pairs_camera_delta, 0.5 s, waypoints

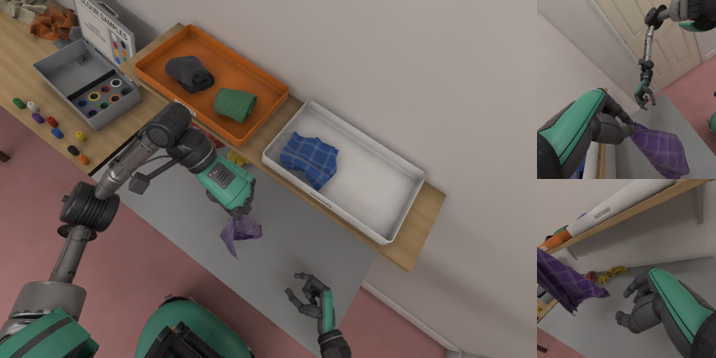R 68 274 745, -78 -32 54, 55 -76 34, 16, tips 15 25 124, 15 68 125, 6 43 74, -10 40 66, -21 39 60. L -67 71 589, 9 52 85, -81 -45 36, 0, tips 15 -39 125, 17 -52 126, 6 -45 63, -10 -43 56, -22 -42 51. Base. Camera 978, 11 -39 -91

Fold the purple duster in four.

R: position x=-40 y=-25 z=+2 rotation rx=-0.2 ry=-0.2 rz=+6.3 grip=-1 thumb thumb_x=+0 thumb_y=+0 thumb_z=+0 index index_x=-1 index_y=+0 index_z=+0 middle middle_x=+0 middle_y=+0 middle_z=+0 ring ring_x=+0 ring_y=+0 ring_z=+0 little little_x=+0 little_y=+0 little_z=+0 | L: position x=+9 y=-12 z=+6 rotation rx=+0.1 ry=-1.1 rz=-2.1 thumb thumb_x=+3 thumb_y=-31 thumb_z=-15 index index_x=+6 index_y=+31 index_z=-16 middle middle_x=+0 middle_y=+1 middle_z=+1 ring ring_x=+0 ring_y=+0 ring_z=+0 little little_x=+0 little_y=+0 little_z=+0 | base forward=+0 left=+0 turn_left=+0.0
